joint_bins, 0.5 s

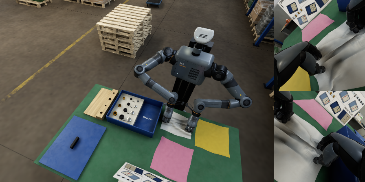R joints 70 43 -85 114 -141 73 -92, 427 8 857, -8 -1 -100, 99 12 -8, 32, tips 16 21 124, 25 68 124, 6 71 124, -15 73 121. L joints 7 64 -51 138 8 -76 78, 407 182 858, -7 -1 -100, -99 -12 7, 33, tips 17 -21 124, 26 -71 124, 6 -71 124, -15 -73 121. Torso joints 683. Base. Camera 1149 80 1985, -58 -31 -76, -51 86 3

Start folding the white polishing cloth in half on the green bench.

129 127 129 120 131 124 123 110 128 128 128 128 131 128 128 129 128 128 128 128 134 125 130 122 134 128 124 109 128 128 128 128 127 128 128 127 128 128 128 128 128 128 128 128
